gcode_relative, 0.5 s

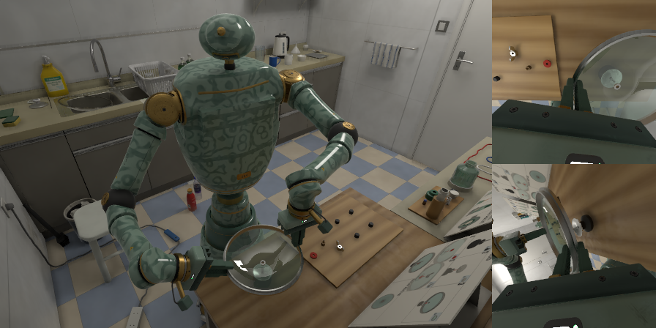R 473 -216 116, 7 87 -49, -6 -48 -87, 15. L 496 -3 135, -1 3 -100, -8 -100 -3, 5. Base. Camera 916 -379 771, -74 37 -56, 46 89 -1

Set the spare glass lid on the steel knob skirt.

T1 G91 G1 X0.0 Y-1.3 Z-7.8 A-1.5 B-2.5 C0.4 S0.5
T2 G91 G1 X-0.7 Y0.0 Z-13.8 A-1.5 B-2.8 C-0.1 S0.0
